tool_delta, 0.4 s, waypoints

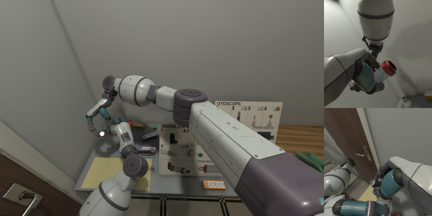R -301 498 401, 30 73 -62, -93 8 -36, 20, tips 20 35 153, 34 75 154, 9 76 154. L -229 515 447, -52 50 69, 23 86 -45, 40, tips 22 -25 153, 34 -86 154, 9 -85 155. Base. Camera 737, 0 65 76, 100 0 0

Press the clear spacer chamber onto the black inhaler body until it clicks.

R499500499499500505485t503539485i496480493m499481491 L498500500500500500485t502462488i498518495m499520493 B500500500
